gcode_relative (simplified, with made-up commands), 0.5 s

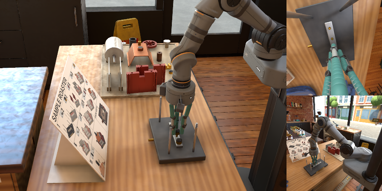R 492 241 71, -1 0 -100, -85 -53 1, 21. Base. Camera 740 1237 877, -10 -83 -54, -99 11 2

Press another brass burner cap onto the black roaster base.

G91 G1 X0.1 Y0.0 Z-11.8 A0.0 B0.0 C0.0 S11.9
